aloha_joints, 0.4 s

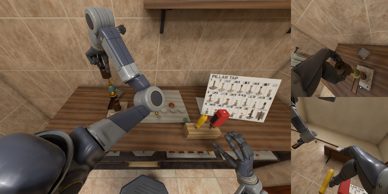R joints 84 -6 -34 87 127 -103 -97, 377 -237 175, 70 71 7, -12 2 99, 96, tips 15 -12 123, 21 106 124, 4 106 125, -13 107 122, -28 104 102. L joints -20 89 42 86 -86 -101 3, 494 377 365, 0 0 -100, -40 -92 0, 41, tips 15 -18 124, 24 -74 126, 7 -75 125, -10 -43 56, -22 -42 51. Torso joints 547. Base. Head 18 44. Camera 111 25 612, 68 22 -70, 31 -95 0
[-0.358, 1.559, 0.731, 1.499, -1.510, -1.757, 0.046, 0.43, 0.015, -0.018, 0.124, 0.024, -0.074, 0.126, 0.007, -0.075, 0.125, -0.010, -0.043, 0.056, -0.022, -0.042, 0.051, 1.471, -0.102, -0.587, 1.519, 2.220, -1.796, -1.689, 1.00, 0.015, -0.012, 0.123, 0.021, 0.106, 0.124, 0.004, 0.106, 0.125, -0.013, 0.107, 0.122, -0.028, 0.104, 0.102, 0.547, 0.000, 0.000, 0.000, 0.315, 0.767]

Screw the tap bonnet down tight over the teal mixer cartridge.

[-0.391, 1.439, 0.776, 1.587, -1.450, -1.711, 0.066, 0.28, 0.016, -0.040, 0.120, 0.022, -0.062, 0.123, 0.007, -0.064, 0.122, -0.011, -0.043, 0.056, -0.021, -0.041, 0.052, 1.472, -0.102, -0.586, 1.519, 2.220, -1.797, -1.689, 1.00, 0.015, -0.012, 0.123, 0.021, 0.106, 0.124, 0.004, 0.106, 0.125, -0.013, 0.107, 0.122, -0.028, 0.104, 0.102, 0.547, 0.000, 0.000, 0.000, 0.314, 0.767]
